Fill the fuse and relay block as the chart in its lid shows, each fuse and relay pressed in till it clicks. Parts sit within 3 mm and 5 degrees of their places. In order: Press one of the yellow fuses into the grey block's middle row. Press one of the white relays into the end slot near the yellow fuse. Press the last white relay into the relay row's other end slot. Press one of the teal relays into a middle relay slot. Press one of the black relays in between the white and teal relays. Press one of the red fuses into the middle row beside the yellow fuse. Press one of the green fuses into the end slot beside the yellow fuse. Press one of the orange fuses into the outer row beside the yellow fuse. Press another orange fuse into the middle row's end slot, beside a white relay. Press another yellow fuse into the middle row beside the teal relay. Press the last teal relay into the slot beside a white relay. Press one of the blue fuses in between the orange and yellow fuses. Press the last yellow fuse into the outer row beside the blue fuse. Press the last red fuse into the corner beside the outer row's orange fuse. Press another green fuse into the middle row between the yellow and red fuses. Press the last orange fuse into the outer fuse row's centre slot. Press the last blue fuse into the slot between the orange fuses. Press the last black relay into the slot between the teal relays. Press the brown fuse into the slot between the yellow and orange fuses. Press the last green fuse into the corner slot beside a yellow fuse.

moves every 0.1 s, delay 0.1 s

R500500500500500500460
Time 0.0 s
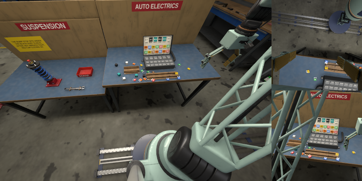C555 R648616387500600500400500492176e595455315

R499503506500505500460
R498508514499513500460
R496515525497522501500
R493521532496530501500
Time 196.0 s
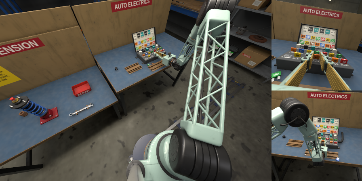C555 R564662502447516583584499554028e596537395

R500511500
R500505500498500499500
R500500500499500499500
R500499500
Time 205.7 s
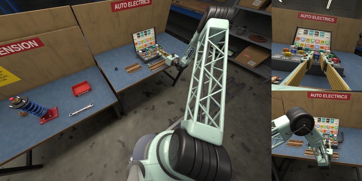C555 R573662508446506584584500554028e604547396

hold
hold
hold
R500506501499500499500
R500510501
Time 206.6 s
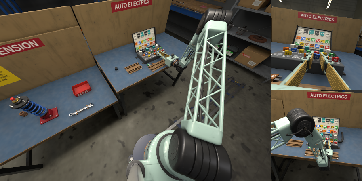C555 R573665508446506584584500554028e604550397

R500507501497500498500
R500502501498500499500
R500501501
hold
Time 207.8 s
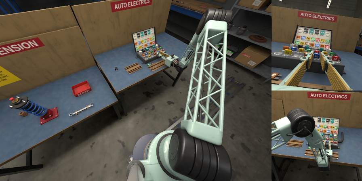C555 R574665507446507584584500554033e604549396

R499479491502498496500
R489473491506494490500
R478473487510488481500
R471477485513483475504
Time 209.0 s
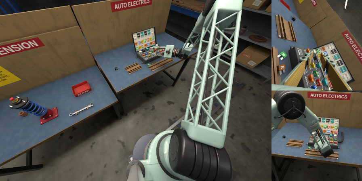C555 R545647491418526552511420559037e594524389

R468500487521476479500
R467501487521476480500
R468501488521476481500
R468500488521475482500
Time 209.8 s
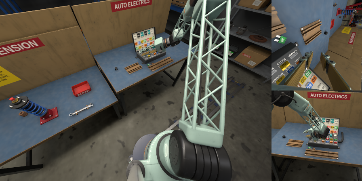C555 R517648481417554516444419482037e573515389

R469503488521472486500
R469504489520471487500
R469504489520470487500
R469505489519470488500
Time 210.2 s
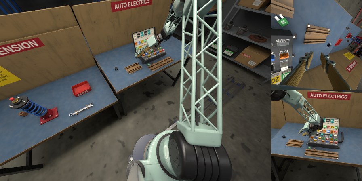C555 R504649476426567503447444436037e560511389

R469504489519469488500
R469505489519468489500
R469505488518468489500
R470506489517468490500
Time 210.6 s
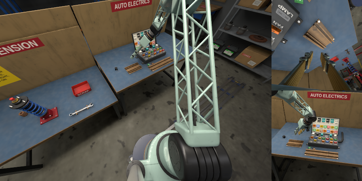C555 R491651472440580493478475406037e545508387

R469506489517467490500
R469507489516466491500
R468506489515465491500
R469507490515465491500
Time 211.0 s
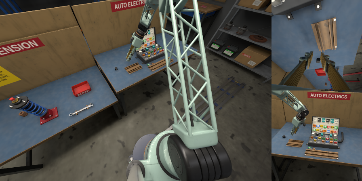C555 R478654467457589488525500403037e529506384

R469507489514464491500
R469508488513464492500
R468509490512464492500
R468510489511463492500
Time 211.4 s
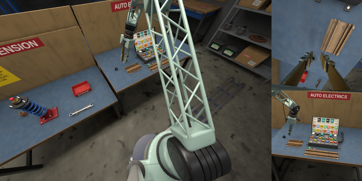C555 R465657463474596489572511431037e512506380

R468511489511463491500
R470512489510464492500
R471512490508466492500
R476514492506471493500
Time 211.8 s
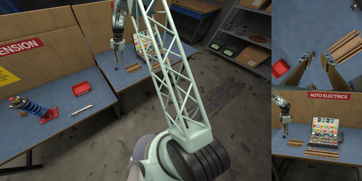C555 R451662458491599495598508481037e496507376

R481516493504478495500
R489512496503486497500
R495506499
hold
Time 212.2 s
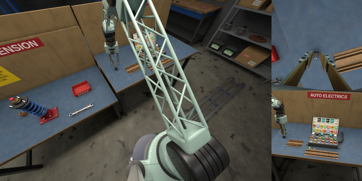C555 R443668455500600500599500516037e486510373

hold
hold
R500509499500500500500
R500517499
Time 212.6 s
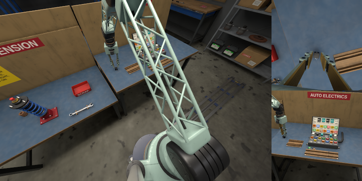C555 R443668455500600500599500517037e486510373

R500520499
R500514500
R500507500
R500503500
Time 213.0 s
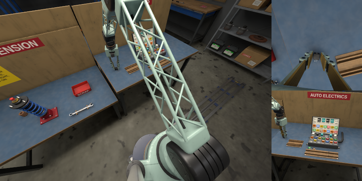C555 R443675455500600500599500517037e484514375

hold
R500500500500499500483
hold
hold
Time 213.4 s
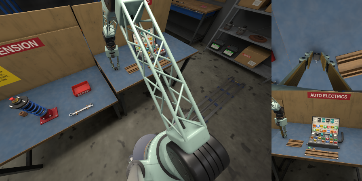C555 R443676455500600500598500518037e484514375

hold
hold
hold
R500499500500500500493
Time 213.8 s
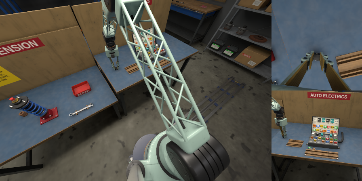C555 R443676455500600500598500518027e484515375

R500499500500500500504
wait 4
R500497500
R501494500500502500500
R503495498500509500500
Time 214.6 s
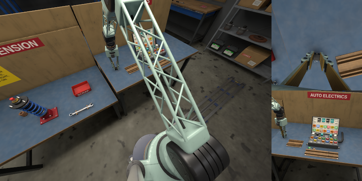C555 R443675455500600500598500518027e484514375

R505499496500518500500
R507501494500526500500
R509500493500529500500
R508500494499524500500
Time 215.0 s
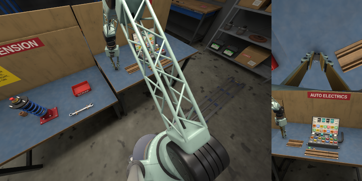C555 R445674454500600500600500493027e486512374

R506501496499517500500
R503503498499509500500
R501504499
hold
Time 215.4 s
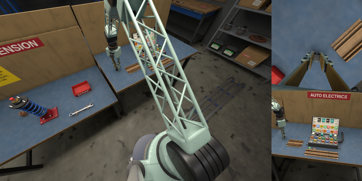C555 R447675452500600500594500467027e487511374

R499501500500500499500
hold
hold
hold
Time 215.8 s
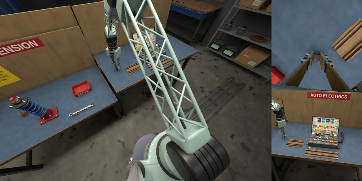C555 R447675452500600499594499467027e486511374

hold
R501500500500500501510
R501500500500500501509
R500500500
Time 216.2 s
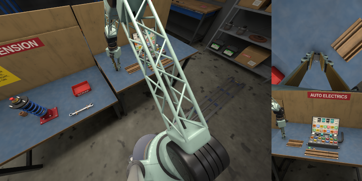C555 R447675452500600499594500467029e487511374

hold
R500500501497500501500
R501499502491500503500
R501499502486500504500
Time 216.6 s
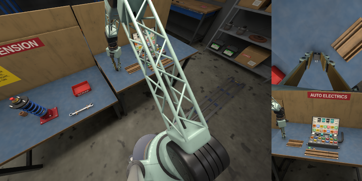C555 R447675452499600497594500467036e487512375

R501499502485500505500
R500499502484500506500
R501499502484500506500
R501501503484500506500
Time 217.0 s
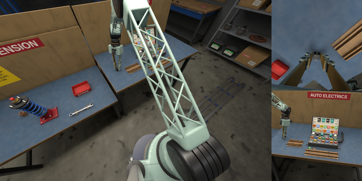C555 R447674453492597476594499467036e491522383

R501500502484501507500
R500502502484501507500
R500502501484500506500
R500502501484500506500
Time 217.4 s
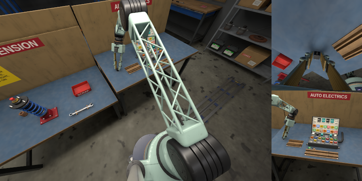C555 R448674454485588456594499466036e496539393

R501502501483500506500
R501503501483500507500
R500504501484500507500
R501503499487501505500
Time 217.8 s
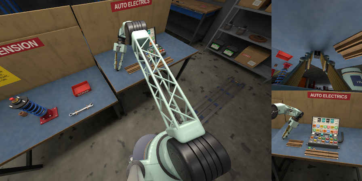C555 R448674454479575438594499467036e499563402

R501502499492501503500
hold
R500500499498500501500
hold
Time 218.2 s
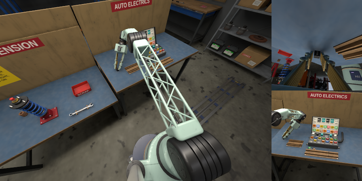C555 R448675454476569432594500467036e501579405

R500501500
R500501500500500500481
hold
hold
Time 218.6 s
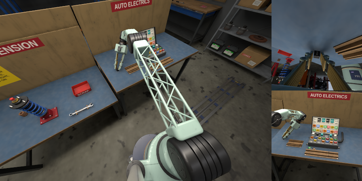C555 R448675454476568431594500467031e502580405

hold
hold
hold
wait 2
R500496500
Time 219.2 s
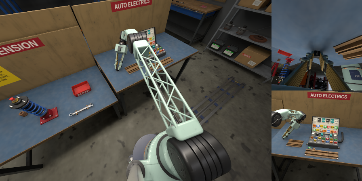C555 R448675454476568431594500467026e502580405

R500492500
R502483502501500499500
R505474505502501498500
R512464511506503494500
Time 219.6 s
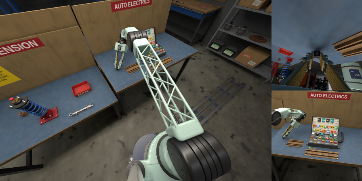C555 R449670455476569432594499466026e502577405

R521460517509505489500
R530460525513506485500
R536465530515507482500
R539470533517508480500
